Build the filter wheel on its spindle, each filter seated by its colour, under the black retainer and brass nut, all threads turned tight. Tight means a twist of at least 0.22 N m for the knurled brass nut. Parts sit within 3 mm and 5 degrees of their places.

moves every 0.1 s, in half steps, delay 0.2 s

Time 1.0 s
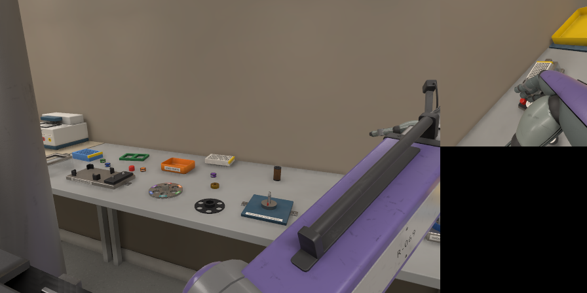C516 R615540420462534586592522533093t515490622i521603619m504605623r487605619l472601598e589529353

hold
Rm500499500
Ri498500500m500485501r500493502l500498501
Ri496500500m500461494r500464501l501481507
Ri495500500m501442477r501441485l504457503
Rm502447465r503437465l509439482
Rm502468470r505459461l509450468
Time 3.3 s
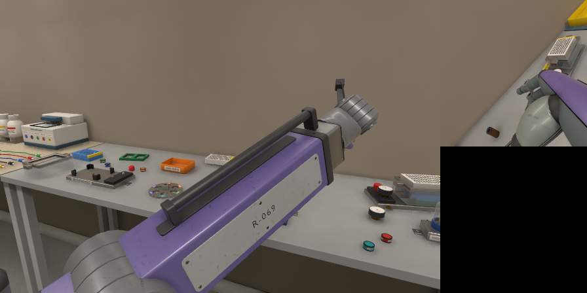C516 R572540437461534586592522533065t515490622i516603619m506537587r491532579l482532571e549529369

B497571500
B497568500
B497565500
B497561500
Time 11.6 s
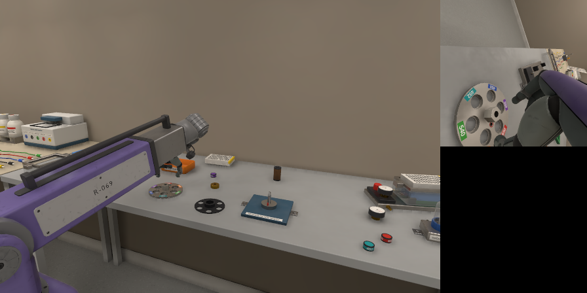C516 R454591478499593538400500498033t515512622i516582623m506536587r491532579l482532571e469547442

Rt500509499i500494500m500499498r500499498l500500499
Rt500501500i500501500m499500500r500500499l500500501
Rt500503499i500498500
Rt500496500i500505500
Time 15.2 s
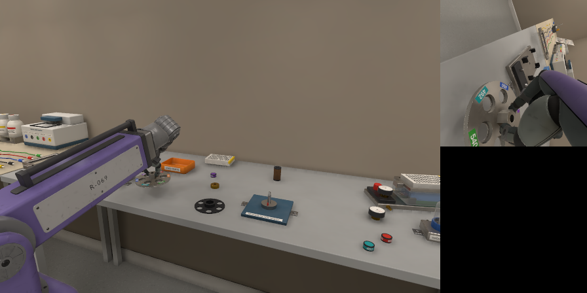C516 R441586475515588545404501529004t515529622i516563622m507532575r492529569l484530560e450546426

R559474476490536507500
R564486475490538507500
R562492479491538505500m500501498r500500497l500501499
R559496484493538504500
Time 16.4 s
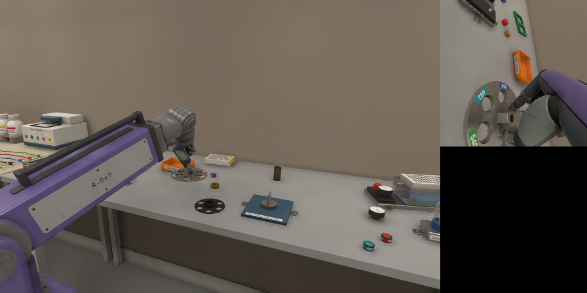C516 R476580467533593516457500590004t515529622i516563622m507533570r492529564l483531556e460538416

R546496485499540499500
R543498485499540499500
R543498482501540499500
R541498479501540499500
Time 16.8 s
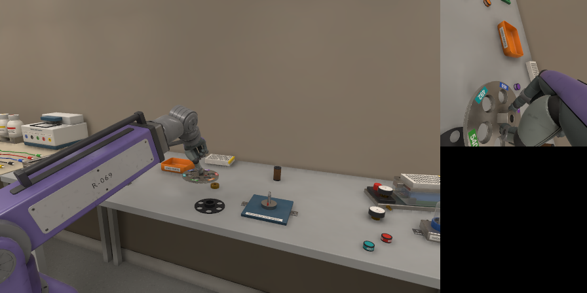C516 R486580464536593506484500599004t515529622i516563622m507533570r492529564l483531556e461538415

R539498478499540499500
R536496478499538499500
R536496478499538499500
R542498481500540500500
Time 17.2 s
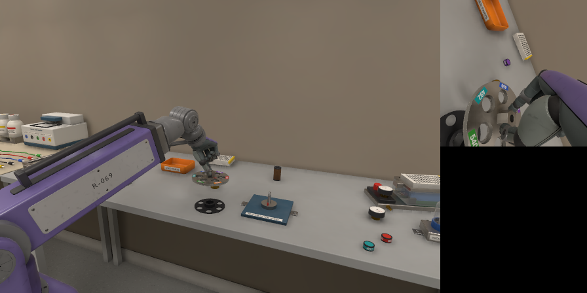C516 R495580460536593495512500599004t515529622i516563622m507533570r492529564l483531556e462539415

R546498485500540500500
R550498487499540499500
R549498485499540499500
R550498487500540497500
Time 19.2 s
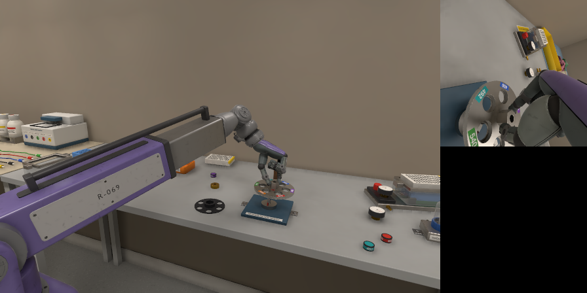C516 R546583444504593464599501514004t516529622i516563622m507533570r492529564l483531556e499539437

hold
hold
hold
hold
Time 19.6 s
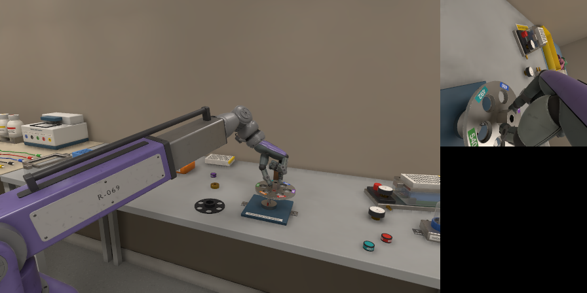C516 R546583444505593463599500514004t516529622i516563622m507533570r492529564l483531556e499539437

hold
R483500508496498498500
R471502516492494497500
R475500514
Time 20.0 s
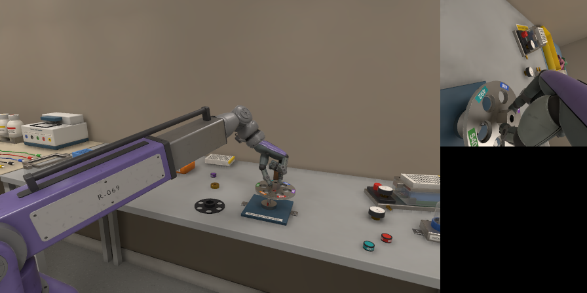C516 R546583444505593463599500514004t516529622i516563622m507533570r492529564l483531556e499539437

hold
hold
hold
R499500499
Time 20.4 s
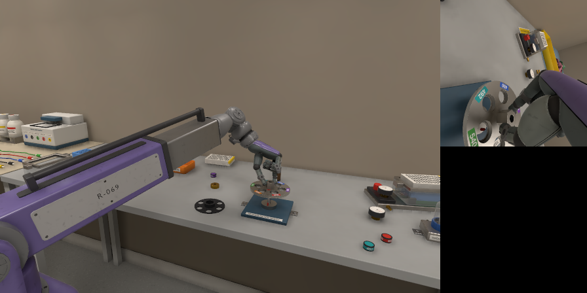C516 R542583446507591460599499516004t516529622i516563622m507533570r492528564l483531556e495540440

R500502500
R500504500
R500506500
R499508499
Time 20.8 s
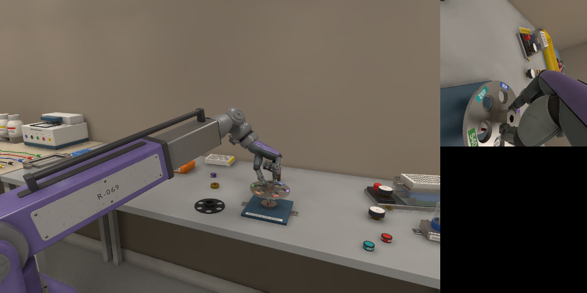C516 R542584446507591460599499516004t516529622i516563622m507533570r492528564l483531556e495541440

R499510499
R500510497
R500508497
R499508499
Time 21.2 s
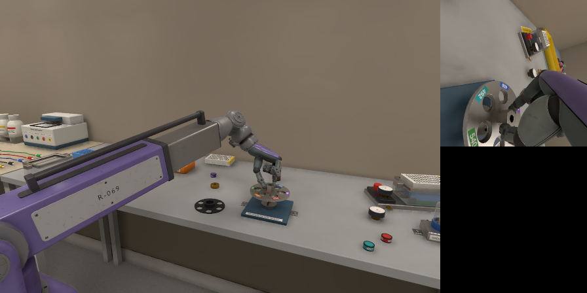C516 R542586446507591460599500516004t516529622i516563622m507533570r492528564l483531556e495543440

R499510499
R499510499
R499510499
R500508500
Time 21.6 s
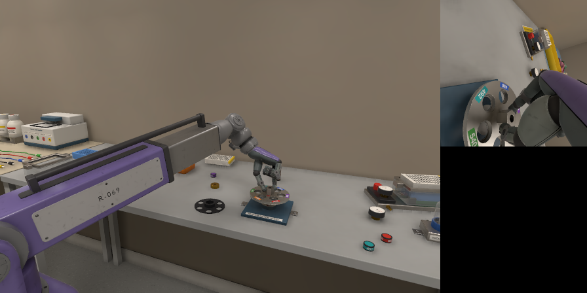C516 R542589446507591460599499516004t516529622i516563622m507533570r492528564l483531556e495545440

R500508500
R500508497
R499510499
R499510499
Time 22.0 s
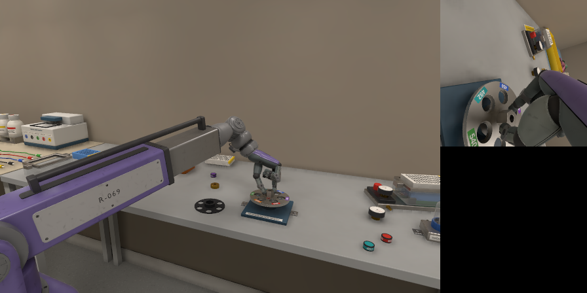C516 R542591446507591460599499516004t516529622i516563622m507533570r492528564l483531556e495547440

R500510500
R499510499
R499510499
R499506499
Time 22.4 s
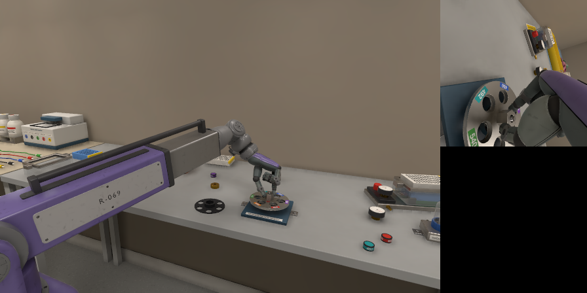C516 R542594446507591460599499516004t516529622i516563622m507533570r492529564l483531556e495549440

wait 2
Rt500507498i501493499
Rt500499500i500499500r500500499
Ri500501500r500500499
Rr499500500
R500498497t500499500i500501500r499500500
R502494496i500502500m500500501r500500501l500500501
R510474488t500495500i499506501m500500502r500500501l500500502
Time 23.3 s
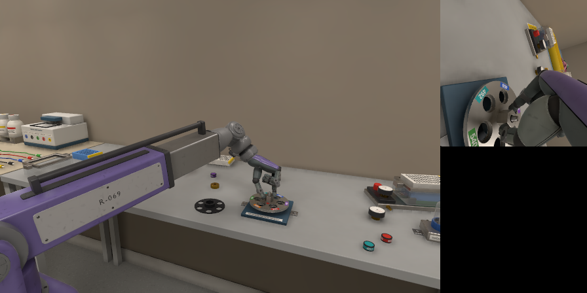C516 R542595446507591460599499516007t515527622i516564623m507533570r492528564l483531556e495550440

R525456474t500491500i499510501m500500506r500500503l500499505
R550458451499498501500t500487499i500512500m500500508r500502509l500499507
R571474433t500489500i500512500m500502510l500500506
R583490419499496499500t500492500i500509500m500502506r500501505l500502509
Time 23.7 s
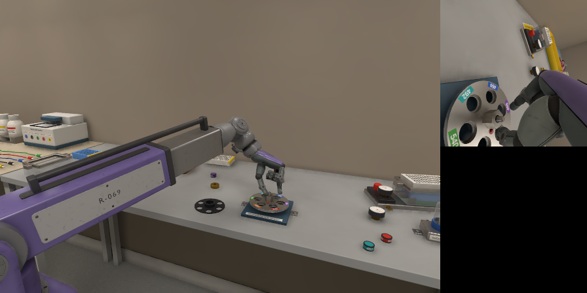C516 R546589443507591460599500516016t515521622i515571623m507533574r492528567l482531559e497547438

R583496419t500497501r499501505l500502507
R585498418499496499500t499500500m499501503r499501504l500501506
R585498418i500501500m499501504
R583498419499496499500t500501500r500501501
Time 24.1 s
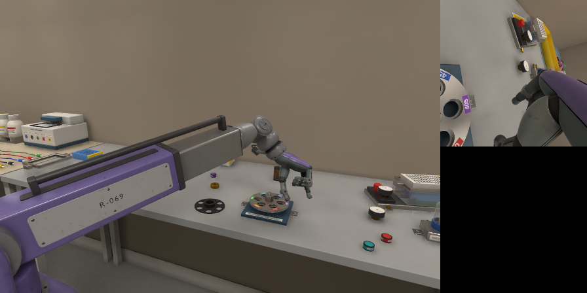C516 R563587427508591460598500519032t515512622i515582623m507535582r492530576l482532568e510544426

R582498420m500501503
R583500419499498499500m500501502l500501501
R583502419500498500500
R577514424499496499500
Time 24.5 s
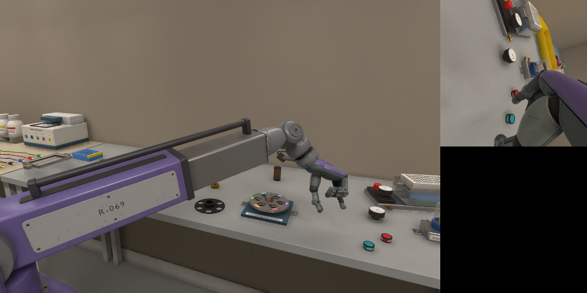C516 R580587411508591459598500521032t515513622i515582623m506536586r491532578l482532570e526544412

R568528432
R546542455499498499500
R522546477
R505532493
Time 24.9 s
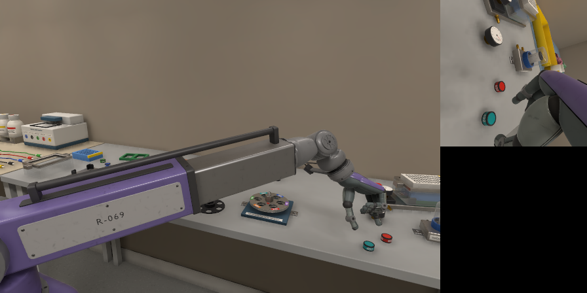C516 R596591396509591459597500523032t515513622i515582623m506536587r491532578l481532570e540546399

R500510497
hold
hold
hold
hold
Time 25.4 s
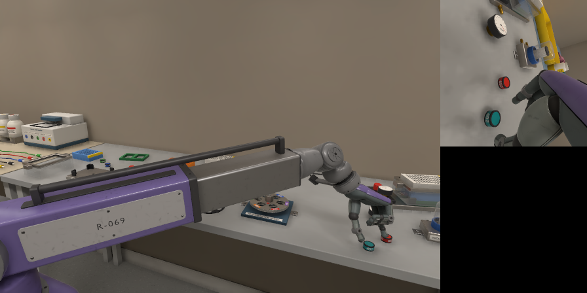C516 R597597394510591459597500523032t515513622i515582623m506536587r491532578l481532570e543552396

R499498501
hold
hold
R497498500
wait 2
R496510501t500503500i500499500
R493524504t500507500i500496500
R494530503t500510500i500492500
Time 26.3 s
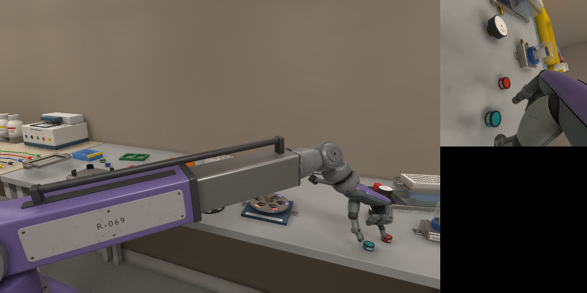C516 R597597395510591459597500523032t515513622i515582623m506536587r491532578l481532570e543552397

R497524500t500510500i500490500
Ri500491500
R499504499i500491500
Rt499503499i500491499
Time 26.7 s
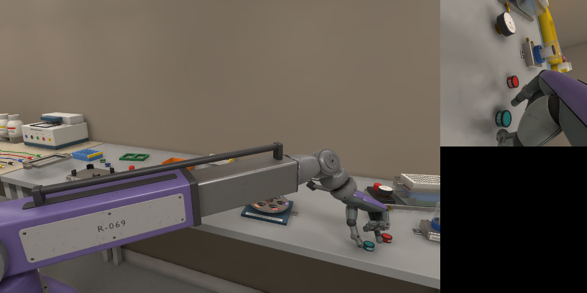C516 R596602395510591459597500523020t515521622i515575623m506536587r491532578l481532570e542557397

Rt499505499
Rt500508500i501495500
Rt500505500i500503500
Rt501502499i500498500m500500499r500499499l501500500
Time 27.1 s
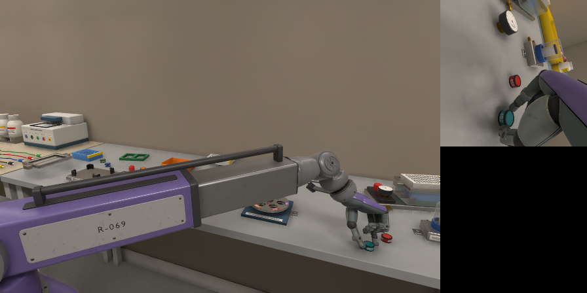C516 R596603395510591459597500523010t515526622i515565622m506536587r491532578l481532570e542557397

Rt501505497i501491498m500498496r500499496l501499497
Rt501507497i502486497l502499496
R499494501t501508497i502489497m500498496r500499496
R493470507500498500500t501511497i501490498m501498496r500499496l502500496
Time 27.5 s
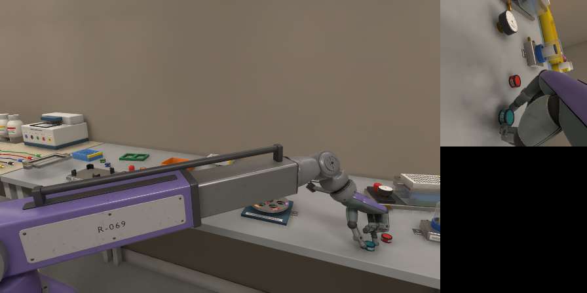C516 R596603395510591459597500523008t515528622i515565623m506536586r491531578l482532570e542557397

R482446516t501512497i501491498m501498496r500499496l502499496
R458440540500496500500m500499496r500499496
R439450566500494500500t501511497m500499496r500499496l501499496
R425464581500492500500m500499496r500499496l500499496
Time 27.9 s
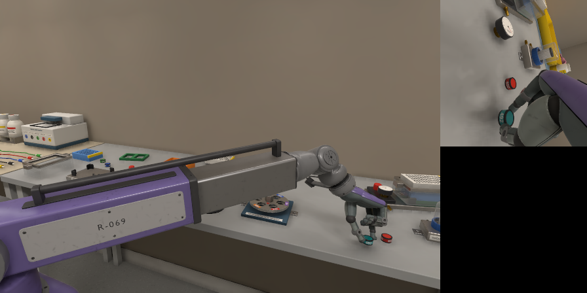C516 R595598397510591459597500524005t515528621i516563622m507533581r492530573l483531564e541553398

R422474581500492500500t501510497m500499496r500499496
R421480583500490500500m500499496r500499496l500500498
R421480585501490501500m500499496r500500496l501501498
R422482584501490501500
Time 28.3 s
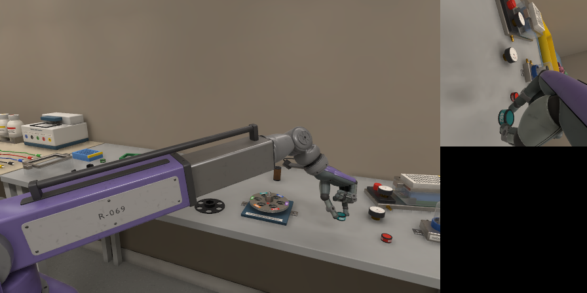C516 R581590412512590459596500529005t515528621i516564622m507532576r492529569l483530559e528546409

R421482583501490501500m500500497r500500496l500501499
R421482583500490500500
R421482583500492500500
R422482584501492501500m500501498
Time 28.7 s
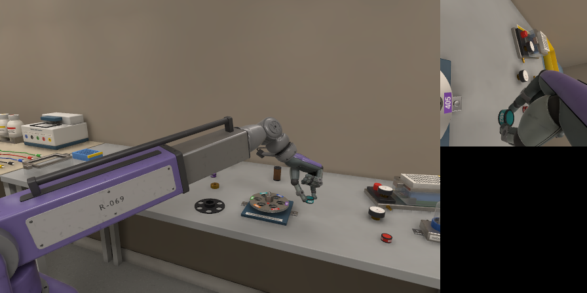C516 R566586429515591460593500535004t515528621i516564622m507531572r492529566l484531557e513543421

R422488581501490501500
R430512575500490500500
R439536564500492500500
R461552541
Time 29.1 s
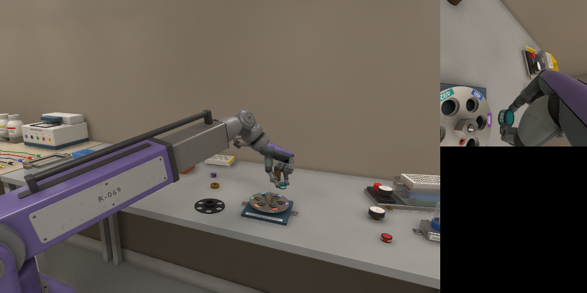C516 R550583446518591461591500541005t515528621i516564622m507532570r492528564l483531557e499541434

R484550515501498501500
R496532501
hold
R500500497
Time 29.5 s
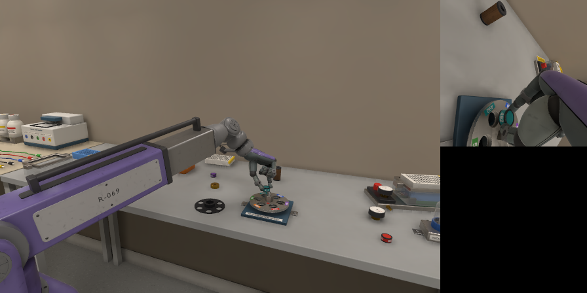C516 R541592456519590462589500545005t515528621i516564622m507533570r492528564l483531557e492549440

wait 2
R500498500
hold
R501498499
hold
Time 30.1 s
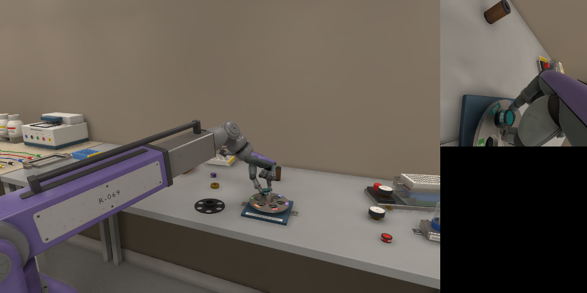C516 R541594456519591462589500545005t515528621i516564622m507533570r492528564l483531557e492550440

hold
hold
R499500499
R497502497
R496506496
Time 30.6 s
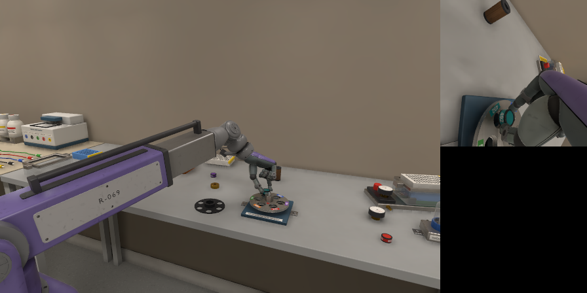C516 R541594456519591462589500545005t515528621i516564622m507533570r492528564l483531557e492550440

R497508497
R499510499
hold
R499502499
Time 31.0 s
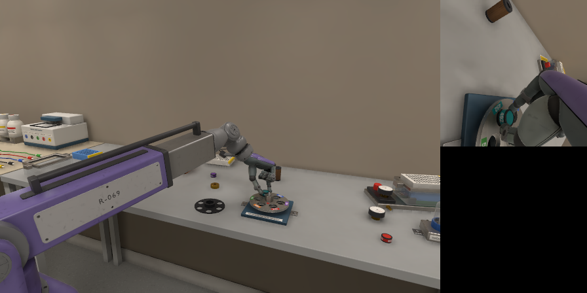C516 R541595455519591462589500545005t515528621i516564622m507533570r492528564l483531557e491551440

hold
hold
hold
hold
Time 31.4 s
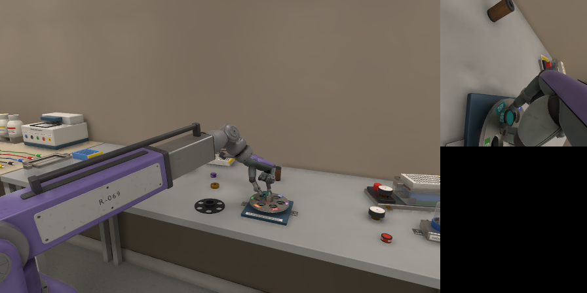C516 R541596455519591462589500545005t515529621i516564622m507533570r492528564l483531557e491552440

hold
R500500497
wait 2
Rt502509498
R500500497500498500500t501504499i501495499r500500499
Rt500499500i500501500r500499500
Rr499500500
Rt500499500r500501500
Rt500499500i500501500r500501500
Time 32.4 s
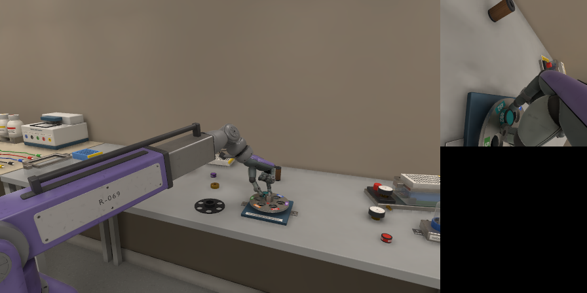C516 R541596455519591462589500546006t515528621i516565623m507533570r492528565l483531557e491552440

Rt500498500
Rt500493500i500505500m500500502r500500501l500500501
R497494500t501487500i500511500m500501507r499501505l500499505
R485474508500496500500t501483500i499514500m500501506r499501506l500499507
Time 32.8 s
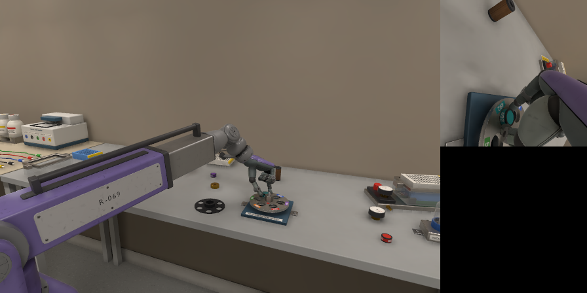C516 R541597455519591462589500546008t514527621i516567623m507533570r492529565l483531557e491552440

R468456518500494500500t501488500i500511500m499502511l500500506
R437458535500488500500t500495501i500506500m499503509r500501503l500501504
R411476548500484500500t500500501i500503500m499503508r500501503l500501503
R397488556500480500500m500501505r500501503
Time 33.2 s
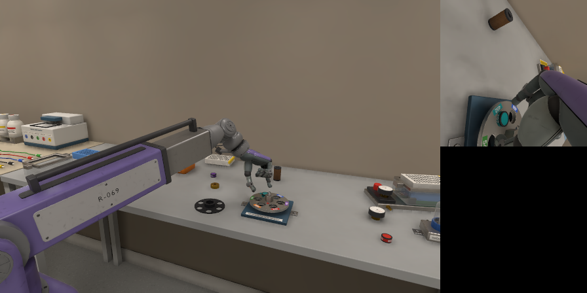C516 R536591458520591463588500548031t515512621i515581623m506534579r491530572l482530563e489548440

R394496559501478501500m500501502r500501503l500501502
R395500560501478501500m500500502r500501503l500501502
R398500557501478501500r500500503l500501505
R397500559501476501500r500500502l500501505
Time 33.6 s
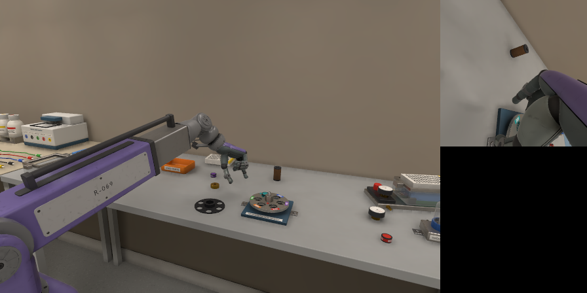C516 R516589470526591466580500560032t515512622i515583623m506536585r491531575l482531566e472546445

R395498557501474501500
R398498557501474501500
R398498557501474501500
R397500559501472501500
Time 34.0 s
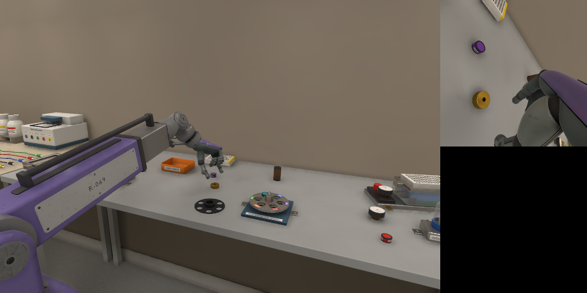C516 R495589482531591471568500573032t515512622i515583623m506536586r492531578l482532570e455546450

R397500556500472503500
R397498556500472503500
R398498557501472501500
R398498557501472501500
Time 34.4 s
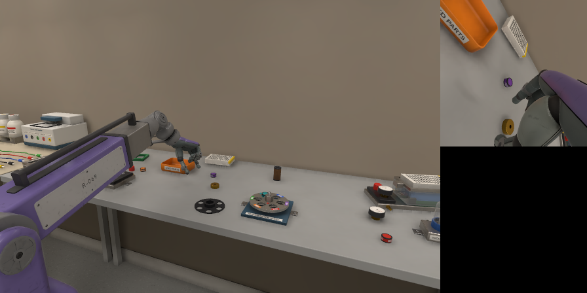C516 R474589494535591478553500585032t515512622i515583623m506536586r492531578l482532570e439546456

R398498557501472501500
R400498556501470501500
R400500556501470501500
R400500556500472503500
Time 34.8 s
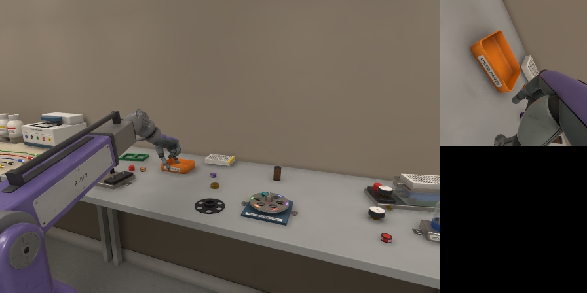C516 R452589507539591485535500594032t515512622i515583623m506536586r492531578l482532570e424546462

R400498556500472503500
R401498558501470501500
R401498558501470501500
R400498556501472501500
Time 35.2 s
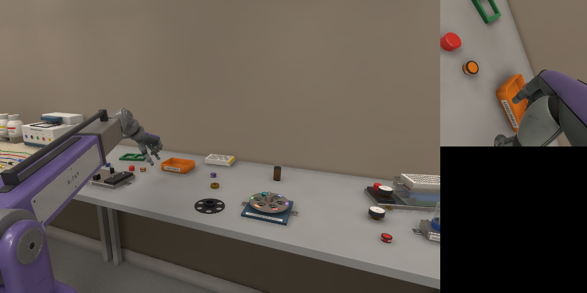C516 R431589519541591493515501599032t515512622i515583623m506536586r492531578l482532570e411545469

R400498556501472504500
R398498557500472503500
R401498558501474501500
R401498558501474501500
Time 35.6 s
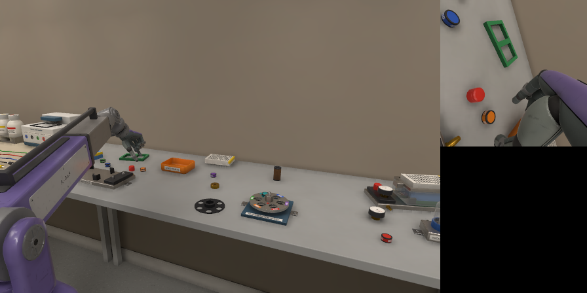C516 R410589532541591502495501600032t515512622i515583623m506536586r492531578l482532570e398545477

R400498556501474501500
R401498558501474501500
R401496558501476501500
R398496557500476503500
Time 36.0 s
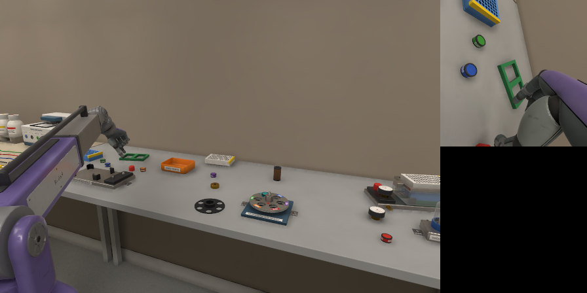C516 R389589544540591509477501597032t515512622i515583623m506536586r492531578l482532570e385545487

R401498558500478503500
R405508554501480501500
R413518550501482501500
R437532535501484501500
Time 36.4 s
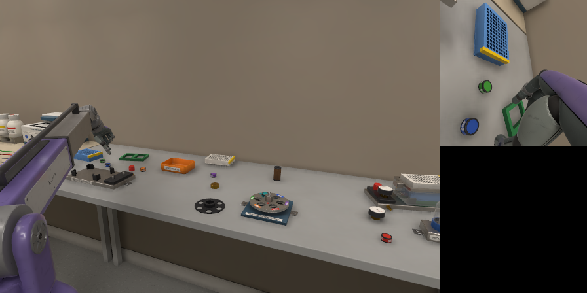C516 R368589557537592515461501592032t515512622i515583623m506536586r492531578l482532570e371544499

R466540520501490501500
R490528507501494501500
hold
R503498497
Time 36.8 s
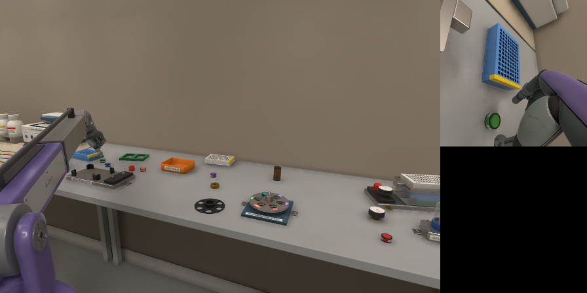C516 R357597563536592518453501588032t515512622i515583623m506536586r492531578l482532570e362550507

hold
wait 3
R503496497
R503494497
hold
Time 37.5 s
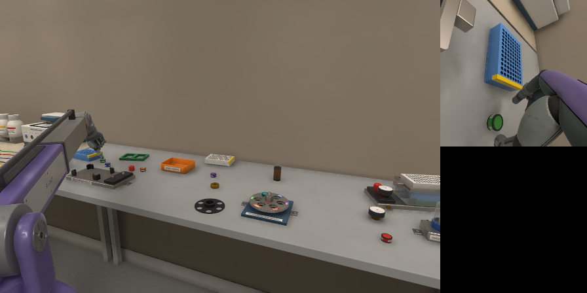C516 R357597564535592519452500588032t515512622i515583623m506536586r492531578l482532570e362551507

hold
hold
R506510495t500503500i500493500
R507524493t500507500i500490500
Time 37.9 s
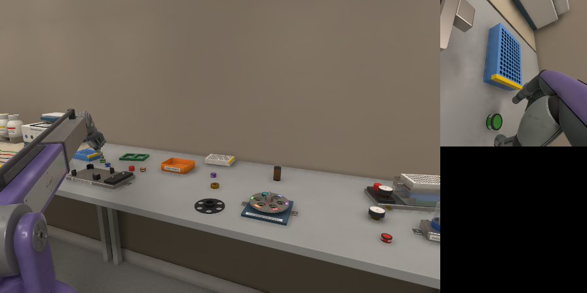C516 R357597564535592519452500588032t515512622i515583623m506536586r492531578l482532570e362551507

R507528493t500510500i500487500
R503522497t500510500i500488500
R501512499i500490500
Rt500504500i501491499
